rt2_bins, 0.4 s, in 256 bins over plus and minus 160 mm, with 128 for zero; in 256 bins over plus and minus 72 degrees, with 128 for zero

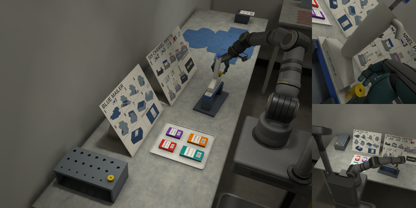R 364 -366 153, -1 0 -100, 95 32 -1, 30, tips 11 17 104, 21 60 105, 6 60 105. Base. Camera 172 974 991, 30 -72 -63, -92 -39 2

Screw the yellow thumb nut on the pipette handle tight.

0 128 127 128 129 128 209 160 129 128 128 127 128 128 128 128 128 128 128 128
